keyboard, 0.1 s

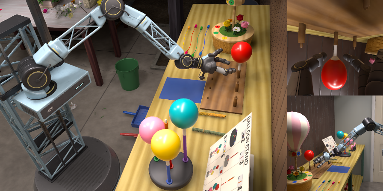R 365 979 1303, 92 35 17, -18 0 98, 51, tips 0 -38 176, 30 125 157, 0 36 178, -30 125 157. Base. Camera 1890, -8 66 75, 99 12 0

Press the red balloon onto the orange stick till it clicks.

> d8 f2 w1 x4 thumb 0 3 0 middle 0 -4 0
